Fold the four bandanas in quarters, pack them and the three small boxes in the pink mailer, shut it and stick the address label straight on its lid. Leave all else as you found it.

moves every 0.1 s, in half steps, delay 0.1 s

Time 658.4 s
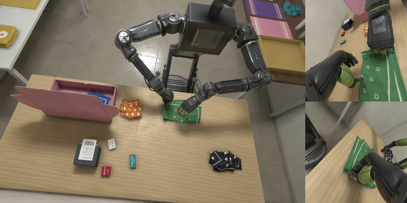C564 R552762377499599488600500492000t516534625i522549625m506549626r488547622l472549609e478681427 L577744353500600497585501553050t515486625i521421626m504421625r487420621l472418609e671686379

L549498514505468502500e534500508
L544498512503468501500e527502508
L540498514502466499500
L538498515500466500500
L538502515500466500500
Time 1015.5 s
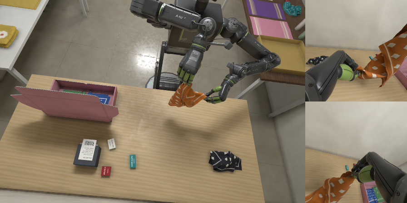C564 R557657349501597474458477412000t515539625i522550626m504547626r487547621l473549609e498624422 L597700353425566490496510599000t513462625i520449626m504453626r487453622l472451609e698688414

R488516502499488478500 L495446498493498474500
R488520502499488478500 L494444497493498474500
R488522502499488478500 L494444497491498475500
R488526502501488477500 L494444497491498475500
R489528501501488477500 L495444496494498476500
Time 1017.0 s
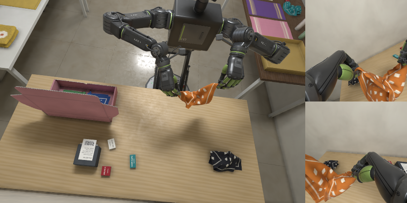C564 R552683349566574485483495402000t515539624i522550626m504548626r487547621l473549609e464659430 L594656348485594470504531595000t513462625i520449626m504453626r487453622l472451609e669649398

R498538501499490482500 L494454497494498481500
R501524502499494489500 L497466499495498487500
R502512503499498494500 L500482500
R504502503
hold
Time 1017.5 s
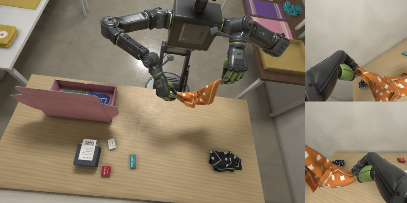C564 R552691350575565489488497401000t515539624i522550626m504548626r487547621l473549609e462665431 L592647346498594466507534594000t513462625i520449626m504453626r487453622l472451609e664642398

L504498503
hold
hold
R504498503 L504498503
R505498502 L505498502
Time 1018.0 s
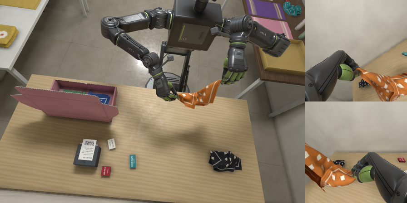C564 R552691349575565489488497401000t515539624i522550626m504548626r487547621l473549609e462665431 L593647346498594466507534594000t513462625i520449626m504453626r487453622l472451609e664642398

hold
R504498503
hold
hold
hold
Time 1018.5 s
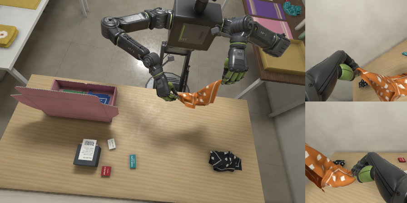C564 R552691349575565489488496401000t515539624i522550626m504548626r487547621l473549609e462665431 L593647346498594466507534594000t513462625i520449626m504453626r487453622l472451609e664642398

hold
hold
hold
hold
hold
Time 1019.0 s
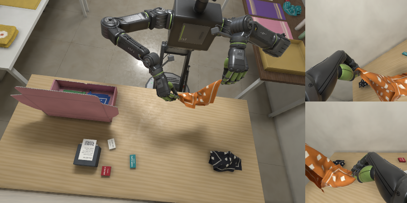C564 R552691349575565489488497401000t515539624i522550626m504548626r487547621l473549609e462665431 L593647346498594466507534594000t513462625i520449626m504453626r487453622l472451609e664642398

hold
hold
hold
hold
hold
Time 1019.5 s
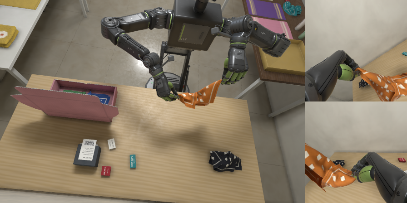C564 R552691349575565489488497401000t515539624i522550626m504548626r487547621l473549609e462665431 L593647346498594466507534594000t513462625i520449626m504453626r487453622l472451609e664642398

hold
Rt501511496i499495498m500499498r500504501l499504500
Rt501498498i500509501m500510499r500511501l497512501
Rt500488500i499515500m500517500r500521502l499518500
Rt500486500i499515500m500514500r500515500l500514500
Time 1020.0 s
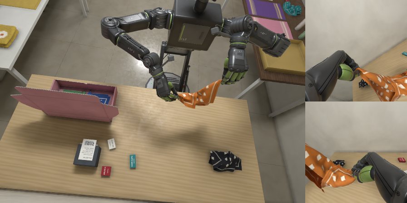C564 R552691349575565489488497401000t515540624i522552626m504550625r487551622l472553610e462665431 L593647346498594466507534594000t513462625i520449626m504453626r487453622l472451609e664642398

Rt500488501i500511499m500511500r500510499l501507499
Rt500495501i500504500l501505499
hold
hold
Rt500501500
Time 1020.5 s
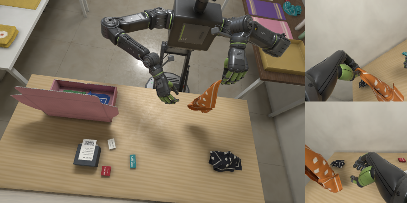C564 R552691349575565489488496401027t515526625i521567626m504567625r487568621l472569609e462665431 L593647346498594466507534594000t513462625i520449626m504453626r487453622l472451609e664642398

hold
hold
hold
hold
hold
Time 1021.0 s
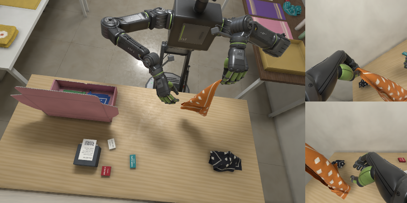C564 R552691349575565489488497401026t515526625i521567626m504567625r487568621l472570609e462665431 L593647346498594466507534594000t513462625i520449626m504453626r487453622l472451609e664642398

hold
hold
R501510506500502496500
R499526510500504491500e493512508
R495542512498508488500
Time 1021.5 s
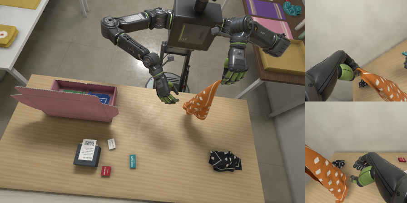C564 R552693350577563488487497401026t515526625i521567626m504567625r487568621l472570609e461666432 L593647346497594466507534594000t513462625i520449626m504453626r487453622l472451609e664642398

R493552513497510483500
R494556515497512481500
R495556516496512480500
R495556516496510480500
R495558516497510481500
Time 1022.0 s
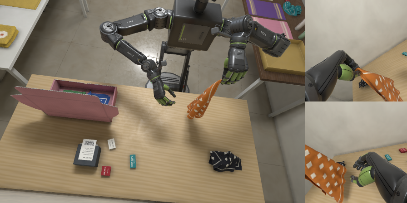C564 R551705352584551479478497403026t515526625i521567626m504567625r487568621l472570609e458678436 L593647346498594466507534594000t513462625i520449626m504453626r487453622l472451609e664642398

R495556516497512481500
R495554516497512481500
R496542514498508485500
R499528510499504489500
R501514506
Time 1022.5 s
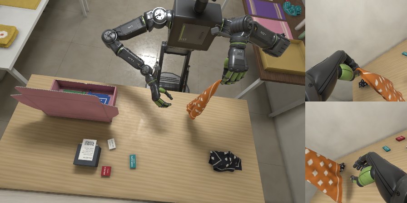C564 R549720356589534470468500405026t515526625i521567626m504567625r487568621l472570609e458699444 L593647346498594466507534594000t513462625i520449626m504453626r487453622l472451609e664642398

R504504503499502498500
hold
hold
hold
hold
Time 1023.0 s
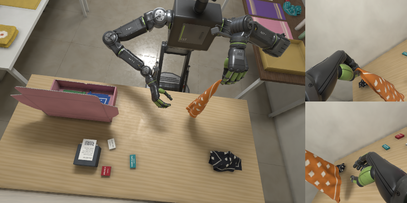C564 R549721356589533468467500406026t515526625i521567626m504567625r487568621l472570609e458700444 L593647346498594466507534594000t513462625i520449626m504453626r487453622l472451609e664642398

hold
hold
hold
hold
hold
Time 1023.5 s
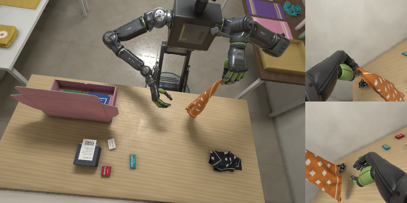C564 R549721356589533468467500406026t515526625i521567626m504567625r487568621l472570609e458700444 L593647346498594466507534594000t513462625i520449626m504453626r487453622l472451609e664642398

hold
hold
hold
hold
hold
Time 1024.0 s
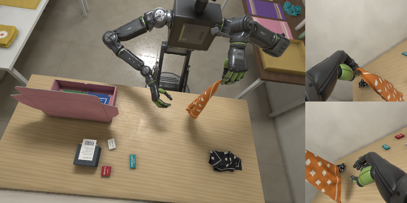C564 R549721356589533468467500406026t515526625i521567626m504567625r487568621l472570609e458700444 L593647346498594466507534594000t513462625i520449626m504453626r487453622l472451609e664642398

hold
hold
hold
hold
hold
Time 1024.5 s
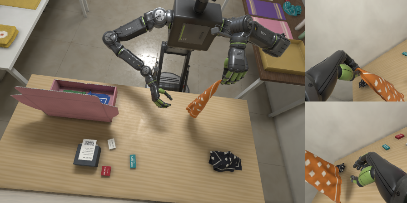C564 R549721356589533468467500406026t515526625i521567626m504567625r487568621l472570609e458700444 L593647346498594466507534594000t513462625i520449626m504453626r487453622l472451609e664642398

hold
hold
hold
hold
hold
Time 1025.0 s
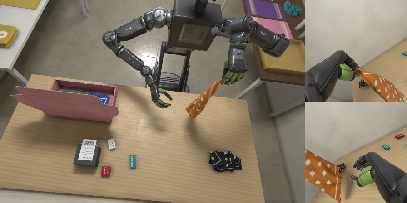C564 R549721356589533468467500406026t515526625i521567626m504567625r487568621l472570609e458700444 L593647346498594466507534594000t513462625i520449626m504453626r487453622l472451609e664642398

hold
hold
L501498502500494504500
L501498502500488509500
L500500500501484511500
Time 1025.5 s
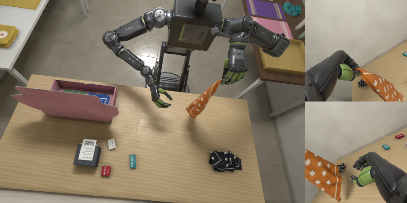C564 R549721356589533468467500406026t515526625i521567626m504567625r487568621l472570609e458700444 L593647346496594466502534594000t513462625i520449626m504453626r487453622l472451609e663642398

L502500499503480514500
L499500498503476514500
L500498500502476515500
L500498500502476515500
L500498500503476517500
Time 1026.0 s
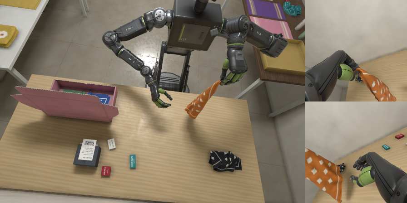C564 R549721356589533468467500406026t515526625i521567626m504567625r487568621l472570609e458700444 L592647345490594467480531593000t513462625i520449626m504453626r487453622l472451609e660642397

L499500498503476517500e489486504
L500500500503476514500e491474512
L500498500503478514500e488474511
L500498500502478515500e490476510
L502498499503476517500e489476513
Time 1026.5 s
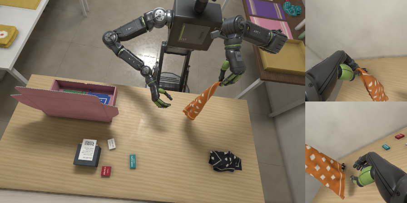C564 R549721356589533468467500406026t515526625i521567626m504567625r487568621l472570609e458700444 L591647344483593467454522586000t513462625i520450626m504453626r487453622l472451609e656636399

L502498499503476517500e486476512
L500500500502476515500e486478512
L500498500502476515500e485480510
L502498499504476516500
L500500500504478516500e485488506
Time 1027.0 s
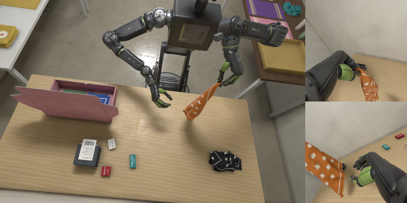C564 R549721356589533468467500406026t515526625i521567626m504567625r487568621l472570609e458700444 L590647343477591465432511573000t513462625i520450626m504453626r487453622l472451609e652631402

L500500500502478515500e485480510
L502498499502476515500e484478513
L500498500503476517500e482482512
L500498500503476517500
L500498500502476515500
